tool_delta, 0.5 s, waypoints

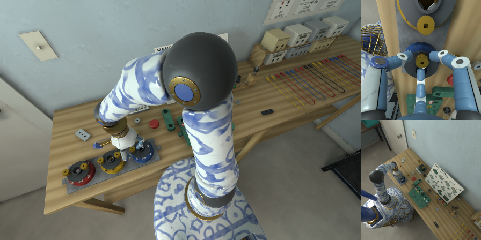R -204 592 266, 0 100 1, 7 -1 100, 35, tips 0 -26 147, 22 13 147, -22 13 146. Base. Head -22 55. Camera 675, 0 82 57, 100 0 0

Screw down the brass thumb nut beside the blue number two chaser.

R499502500500501368501t500501500i500500500m500500500 B500500500
